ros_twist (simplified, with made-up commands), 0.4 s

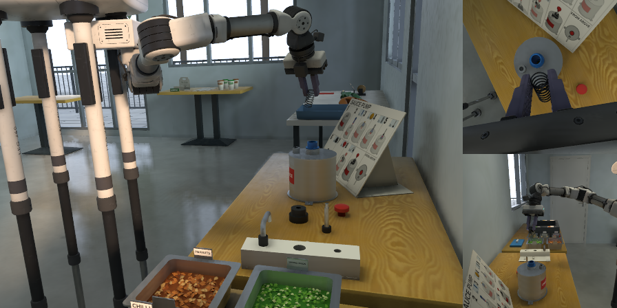R 754 -134 345, 26 40 -88, 84 -54 0, 22. Base. Camera 519 -1324 467, -1 97 -25, 100 0 -5

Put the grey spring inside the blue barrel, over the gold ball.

twist: {linear: {x: 0.026, y: 0.090, z: -0.092}, angular: {x: 0.46, y: -0.37, z: -0.40}}
gripper: {position: 0.020}
cmd_vel: {linear: {x: 0.000, y: 0.000}, angular: {z: 0.000}}
